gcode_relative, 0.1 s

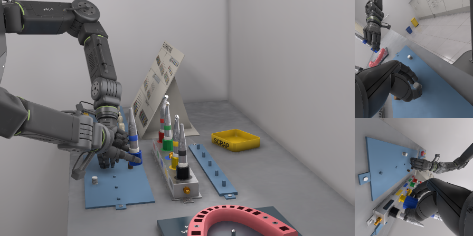R 421 -182 108, 84 18 -51, -21 98 0, 26, tips 13 19 104, 20 58 105, 6 57 105, -9 36 47, -18 35 42. L 360 69 19, 0 0 -100, 9 100 0, 21, tips 13 -23 104, 18 -57 106, 3 -56 105, -11 -57 102, -24 -59 92. Base. Camera 329 -1433 514, 15 96 -25, 99 -16 -3

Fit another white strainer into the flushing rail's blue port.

T1 G91 G1 X0.0 Y0.0 Z0.0 A0.0 B0.0 C0.0 S10.5
T2 G91 G1 X0.0 Y0.0 Z0.0 A0.0 B0.0 C0.0 S12.6
T2 M100 (ring) 0.0 1.5 0.0
